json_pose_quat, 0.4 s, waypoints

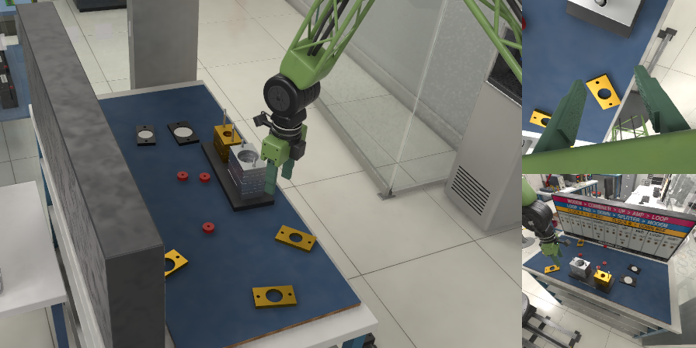R 806 -37 118, 0 0 -100, 0 -100 0, 60. Base. Camera 313 914 973, 39 -69 -62, -83 -55 9
{"arm": {"position": [0.806, -0.037, 0.118], "rotation": [0.001, -1.000, -0.002, -0.002], "gripper": 0.060}, "base": [0.000, 0.000, 0.000]}

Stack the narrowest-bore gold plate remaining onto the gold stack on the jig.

{"arm": {"position": [0.732, -0.008, 0.083], "rotation": [0.000, -0.997, -0.078, 0.000]}}
